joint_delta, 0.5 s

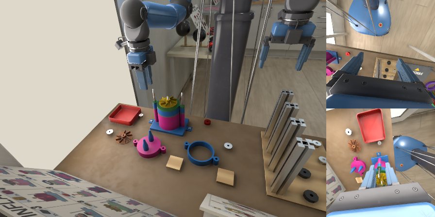R joints 8 -12 114 1 -102 -97, 357 -252 174, 0 1 -100, -100 1 0, 29. L joints -19 -35 137 0 -102 19, 212 171 215, 0 0 -100, 0 100 0, 94. Torso joints 824. Base. Camera 830 22 462, -73 -33 -60, -36 93 -8

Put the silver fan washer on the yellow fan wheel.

R580516296491688419497 L499500500500500501500 B500500500
